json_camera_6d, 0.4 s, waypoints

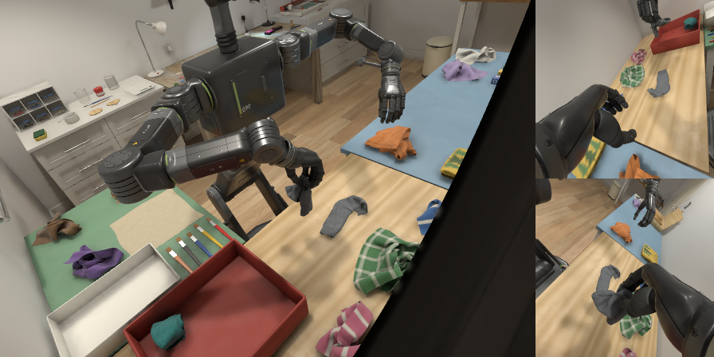R 91 9 823, 17 75 63, 72 -53 44, 3, tips 15 41 122, 21 59 125, 4 60 125, -13 55 122, -28 57 109. L 405 -218 1087, -1 88 48, 12 -48 87, 46, tips 15 -16 124, 21 -77 125, 4 -78 125, -13 -78 122, -28 -79 110. Base. Camera 1619, -17 -75 -64
{"right": {"position": [0.091, 0.009, 0.823], "rotation": [-0.673, -0.383, 0.633, 0.721, -0.533, 0.443], "gripper": 0.003, "thumb": [0.015, 0.041, 0.122], "index": [0.021, 0.059, 0.125], "middle": [0.004, 0.060, 0.125], "ring": [-0.013, 0.055, 0.122], "little": [-0.028, 0.057, 0.109]}, "left": {"position": [0.405, -0.218, 1.087], "rotation": [-0.993, -0.060, 0.098, 0.115, -0.480, 0.870], "gripper": 0.046, "thumb": [0.015, -0.016, 0.124], "index": [0.021, -0.077, 0.125], "middle": [0.004, -0.078, 0.125], "ring": [-0.013, -0.078, 0.122], "little": [-0.028, -0.079, 0.110]}, "base": [0.000, 0.000, 0.000]}

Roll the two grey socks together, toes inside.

{"right": {"position": [0.092, 0.009, 0.825], "rotation": [-0.672, -0.384, 0.634, 0.722, -0.532, 0.442], "gripper": 0.000, "thumb": [0.017, 0.050, 0.119], "index": [0.021, 0.051, 0.123], "middle": [0.004, 0.056, 0.123], "ring": [-0.013, 0.054, 0.122], "little": [-0.028, 0.057, 0.109]}, "left": {"position": [0.354, -0.173, 1.033], "rotation": [-0.990, -0.072, -0.124, -0.088, -0.379, 0.921], "gripper": 0.046, "thumb": [0.015, -0.016, 0.124], "index": [0.021, -0.077, 0.125], "middle": [0.004, -0.078, 0.125], "ring": [-0.013, -0.077, 0.122], "little": [-0.028, -0.079, 0.109]}, "base": [0.000, 0.000, 0.000]}
